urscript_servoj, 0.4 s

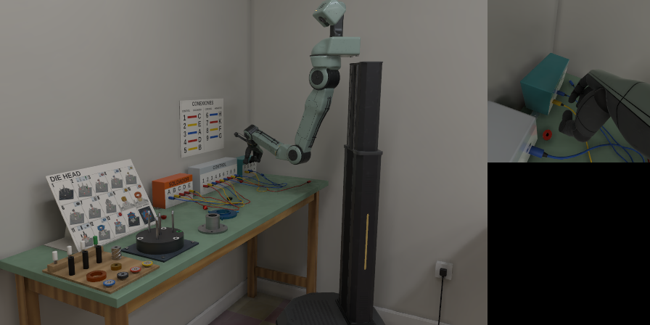R joints 46 15 97 -33 -86 81, 412 -496 109, 28 -20 -94, -58 -81 0, 10, tips 23 36 128, 24 77 130, 8 52 90, -13 49 80. Torso joints 758. Base. Camera 558 2128 586, -4 -98 -18, -100 4 0
servoj([0.8075, 0.2576, 1.6869, -0.5731, -1.4963, 1.4123])
rq_move(233)
set_thumb([0.023, 0.036, 0.128])
set_index([0.024, 0.077, 0.130])
set_middle([0.008, 0.052, 0.090])
set_ring([-0.013, 0.049, 0.080])
set_torso([0.758])
set_base([0.000, 0.000, 0.0000])

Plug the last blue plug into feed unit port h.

servoj([0.8367, 0.2575, 1.6813, -0.5577, -1.4760, 1.3932])
rq_move(228)
set_thumb([0.023, 0.034, 0.128])
set_index([0.024, 0.079, 0.130])
